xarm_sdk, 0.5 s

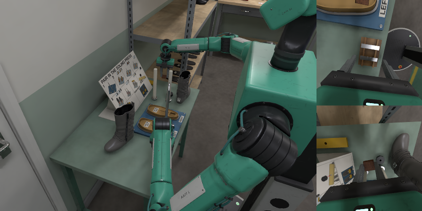R 593 -551 139, 0 -1 -100, -99 -15 1, 31. L 401 -10 44, 0 -15 -99, -100 1 0, 80. Base. Camera 198 667 906, 26 -73 -63, -93 -36 4
right.set_servo_cartesian([592.8, -550.6, 139.5, 179.6, -0.7, -81.4])
right.set_gripper_position(239)
left.set_servo_cartesian([401.4, -10.4, 44.2, -179.8, -8.7, -90.7])
left.set_gripper_position(615)
base.move(0.0, 0.0, 0.0)

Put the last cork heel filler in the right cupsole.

right.set_servo_cartesian([580.3, -491.1, 251.8, 179.2, -0.5, -83.2])
right.set_gripper_position(1)
left.set_servo_cartesian([401.6, -10.5, 44.3, -179.7, -8.7, -90.7])
base.move(0.2, 0.1, 0.0)
